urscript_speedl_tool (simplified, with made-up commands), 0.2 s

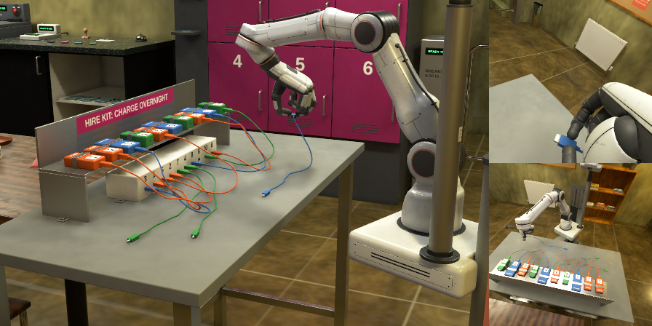R 153 449 2077, -1 98 18, 100 2 -3, 2, tips 24 50 155, 27 82 157, 9 64 89, -14 60 80, -31 59 72. Base. Camera 1401, 0 28 96, 100 0 0

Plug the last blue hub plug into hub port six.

speedl(in_tool([-0.154, -0.209, -0.056, 0.21, 0.02, -1.00]), a=5)
rq_move(254)
set_thumb([0.000, 0.000, 0.000])
set_index([0.000, 0.000, 0.000])
set_middle([0.000, 0.000, 0.000])
set_ring([0.000, 0.000, 0.000])
set_little([0.000, 0.000, 0.000])
set_base([0.000, 0.000, 0.00])
